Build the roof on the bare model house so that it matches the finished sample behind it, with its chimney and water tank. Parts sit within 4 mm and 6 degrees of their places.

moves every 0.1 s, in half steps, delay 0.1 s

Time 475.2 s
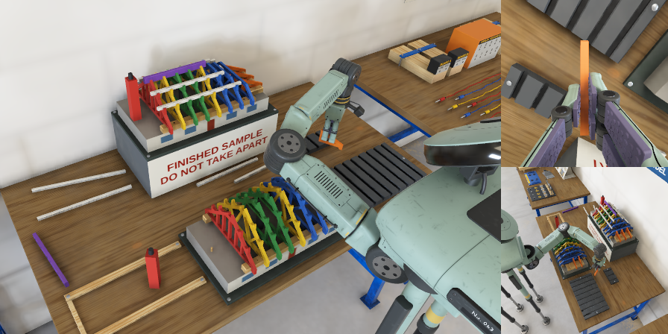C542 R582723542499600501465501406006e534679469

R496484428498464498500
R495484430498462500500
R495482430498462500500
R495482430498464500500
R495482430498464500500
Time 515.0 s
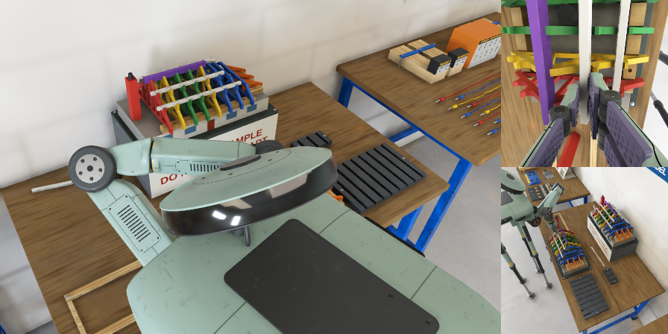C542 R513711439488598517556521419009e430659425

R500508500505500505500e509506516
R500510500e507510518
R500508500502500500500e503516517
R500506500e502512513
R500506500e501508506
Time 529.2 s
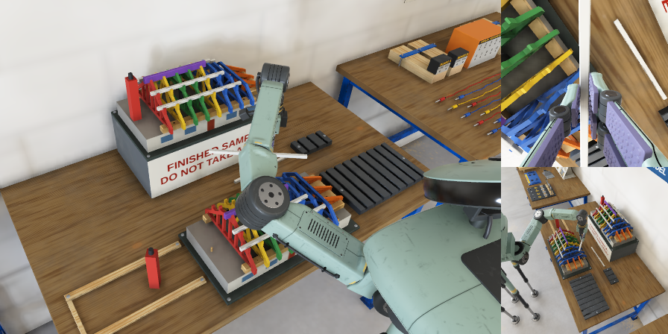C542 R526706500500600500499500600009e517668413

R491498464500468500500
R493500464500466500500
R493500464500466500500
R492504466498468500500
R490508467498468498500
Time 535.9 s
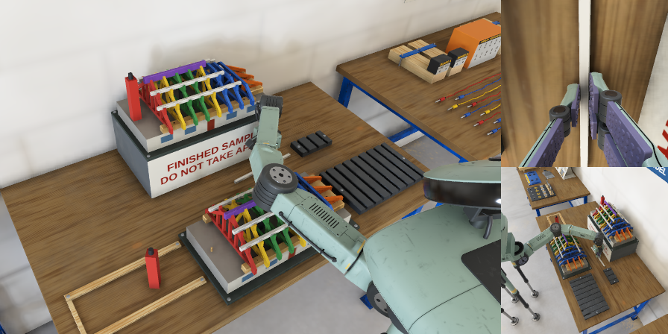C542 R530754538500600500438500579009e528689447

hold
hold
R500484500
R498466500
R499442494
R499422484498502500500
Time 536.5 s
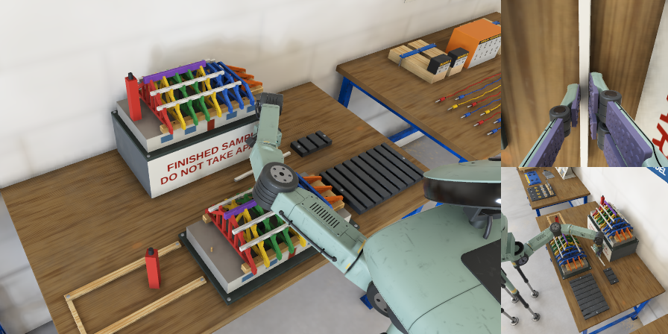C542 R530750538500600500438500579009e528688447

R494412466
R491410451500502500500
R488422435500502500500
R485430420498502500500e468466426
R485444411498502498500e467470420
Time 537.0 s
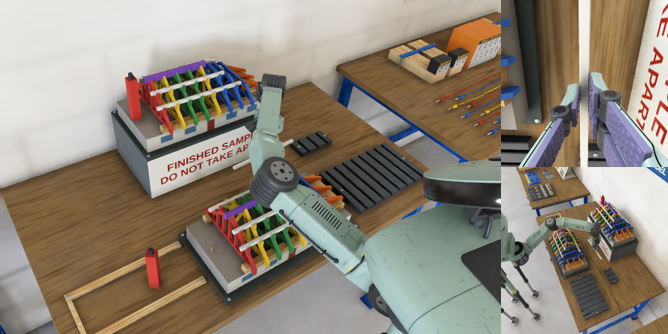C542 R528728527499600501440499580009e525675436

R483452407498502498500e472468413
R484456405e478470412
R482456405498502500500e483474411
R482458403498504500500e487476410
R483460401e491482411
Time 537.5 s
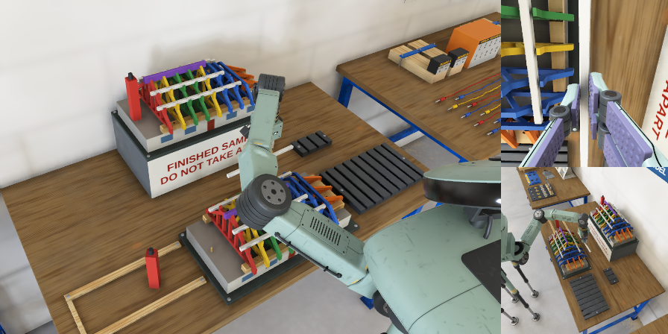C542 R524714501499600501441499581009e518667412

R483464401
R482472403498502498500
R484492413
R486512424
R492526456
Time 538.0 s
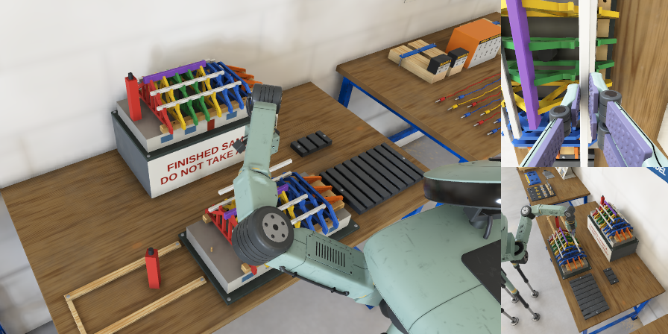C542 R519706475500600501443499582009e517663386

R496530481
R498520498498502500500
hold
R500500500
hold
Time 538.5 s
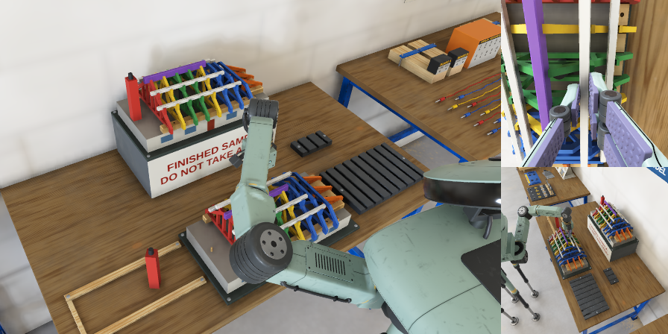C542 R518711469500600500443500582009e516666380

hold
R500504500
R502508500
R500510500
R500510500
R500510500
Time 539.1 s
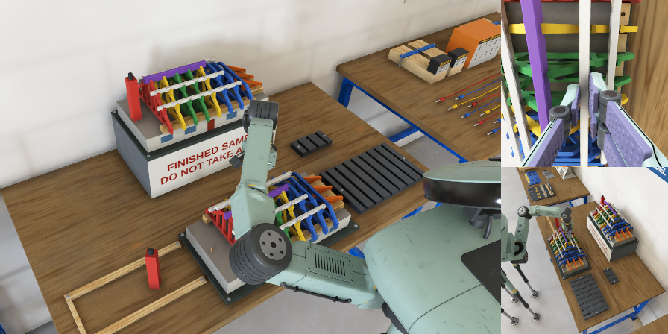C542 R518712469500600500443500582009e516666380

R500508500
R500504500
hold
hold
R500500500500500500513
hold
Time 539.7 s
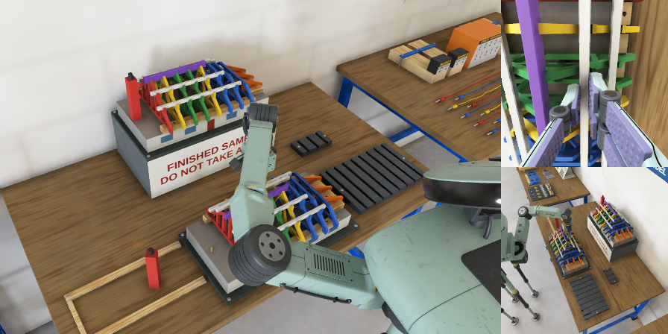C542 R518714469500600500443500582009e515667380

hold
hold
hold
hold
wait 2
R500488500
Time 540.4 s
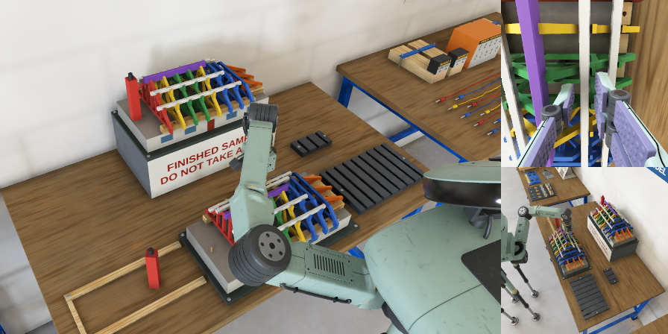C542 R518714469500600500443500582022e515667380

R498472498
R491454492500502500500e502496500
R479442484500508500500e498504498
R456450467500520500500e498508481
R433466448500530500500e498514467
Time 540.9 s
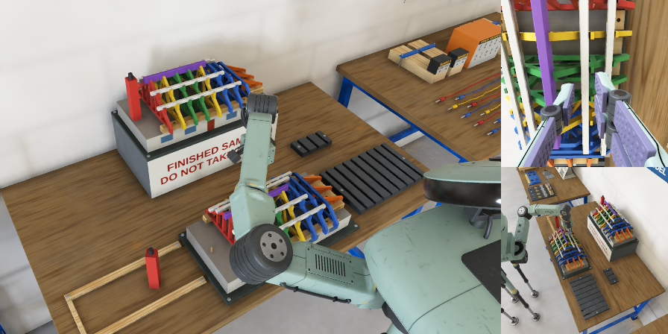C542 R516705467500600500446500584022e516666380

R420484438500536500500
R417498435500536500500
R417506437498536502500
R419508437498536502500e503514466
R419508437500536500500e511496463
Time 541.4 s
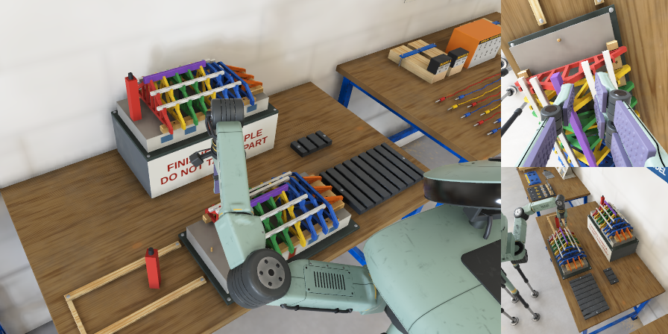C542 R495700451500600500475500597022e515672369

R417508435500534502500e515490466
R419508437500528502500e507502477
R415510434500522502500
R415514436
R419518437
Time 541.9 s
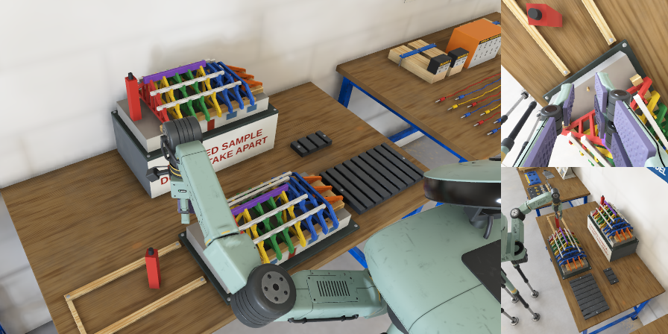C542 R472703434501600501503499600022e517673361

R431524446
R443530456
R461532472
R480528488e501504494
R494516497e503496496
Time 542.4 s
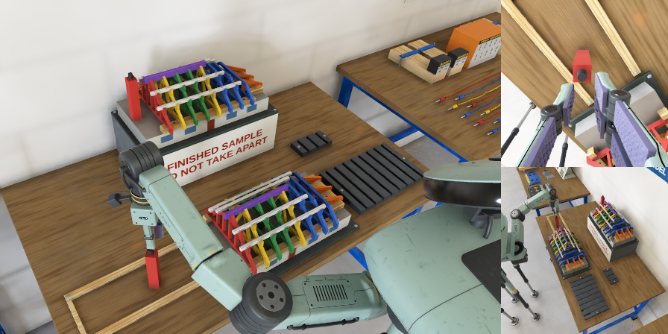C542 R455710420501600501504499600022e516678360

hold
hold
hold
R500500500500500500522
hold
hold
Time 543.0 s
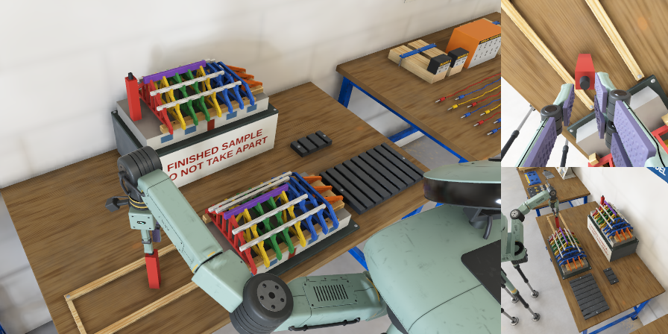C542 R454712420500600500504500600022e516677359

hold
hold
hold
R500510500
R500530500
